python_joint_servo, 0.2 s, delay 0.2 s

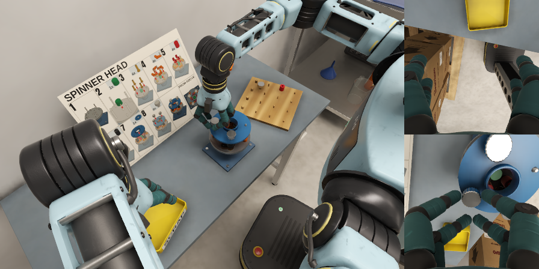R joints 98 12 -92 90 100 -85 -116, 429 47 165, -2 8 -100, -97 -24 0, 25, tips 18 -21 130, 19 20 131, -19 9 126, -19 -8 126. L joints 15 112 8 113 -60 102 -65, 351 389 316, 0 0 -100, 0 -100 0, 112, tips 19 66 131, 19 -66 131, -19 -66 131, -19 66 131. Torso joints 663. Base. Camera 184 406 739, 36 -44 -82, -82 -57 -5
right.servo_j([1.705, 0.203, -1.613, 1.574, 1.737, -1.481, -2.017])
right.gripper.move(0.025)
right.move_thumb(0.018, -0.021, 0.130)
right.move_index(0.019, 0.020, 0.131)
right.move_middle(-0.019, 0.009, 0.126)
right.move_ring(-0.019, -0.008, 0.126)
left.servo_j([0.254, 1.958, 0.142, 1.969, -1.056, 1.777, -1.140])
left.gripper.move(0.112)
left.move_thumb(0.019, 0.066, 0.131)
left.move_index(0.019, -0.066, 0.131)
left.move_middle(-0.019, -0.066, 0.131)
left.move_ring(-0.019, 0.066, 0.131)
torso.move(0.663)
base.move(0.000, 0.000, 0.000)

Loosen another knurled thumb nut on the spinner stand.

right.servo_j([1.763, 0.201, -1.675, 1.599, 1.704, -1.440, -0.827])
right.gripper.move(0.028)
right.move_thumb(0.018, -0.022, 0.131)
right.move_index(0.019, 0.022, 0.131)
right.move_middle(-0.019, 0.022, 0.131)
right.move_ring(-0.019, -0.020, 0.130)
left.servo_j([0.257, 1.954, 0.137, 1.973, -1.060, 1.775, -1.139])
torso.move(0.664)
